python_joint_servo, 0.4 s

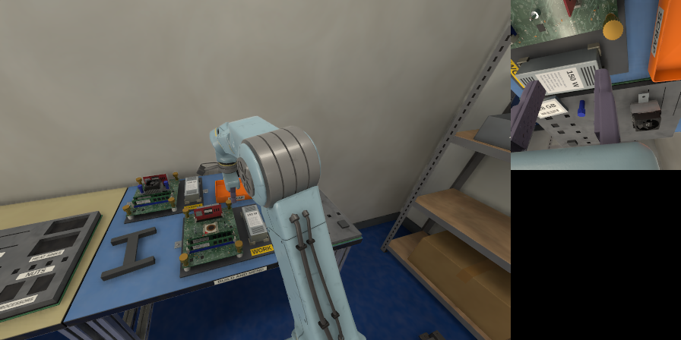R joints -24 23 -18 89 -16 82 72, 553 100 118, 0 0 -100, 100 0 0, 50. Torso joints 387. Camera 26 160 528, 82 -23 -53, -28 -96 0
arm.servo_j([-0.419, 0.396, -0.307, 1.558, -0.285, 1.429, 1.254])
arm.gripper.move(0.050)
torso.move(0.387)

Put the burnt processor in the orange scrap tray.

arm.servo_j([-0.582, 0.373, -0.274, 1.638, -0.272, 1.354, 1.469])
